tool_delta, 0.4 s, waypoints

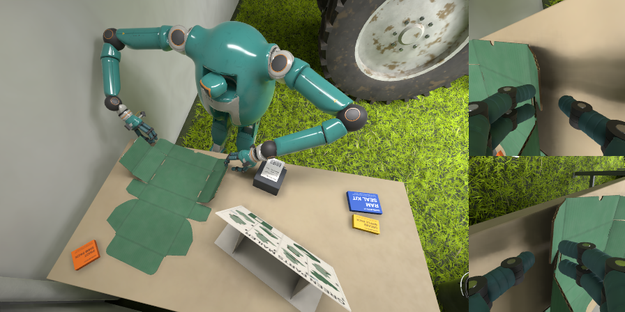R -426 838 669, 59 73 -34, 73 -66 -17, 24, tips 0 -22 146, 12 20 147, -12 20 147. L -19 839 514, -66 74 14, 66 66 -36, 24, tips 0 21 146, 12 -20 146, -12 -20 146. Base. Camera 898, 0 83 56, 100 0 0

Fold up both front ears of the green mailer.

R503515537500500500486t500508499i500494499m500494500 L499484538500500500486t500492500i500507500m500506500 B500500500
